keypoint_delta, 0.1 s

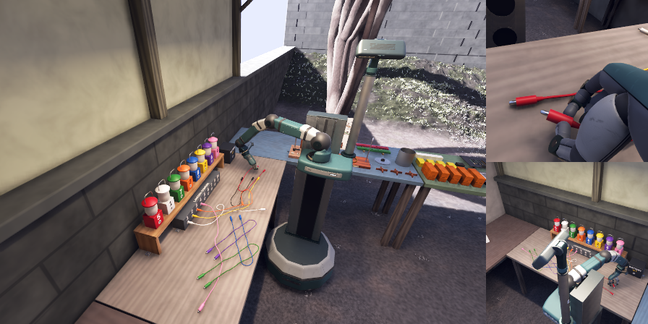R 118 962 1546, 39 89 22, 32 10 -94, 1, tips 19 35 106, 19 57 107, 6 44 67. Base. Camera 1752, 1 51 86, 100 -2 0

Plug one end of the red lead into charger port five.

R483471481518484518510489527t500507496i501494497m500500497 B500500500
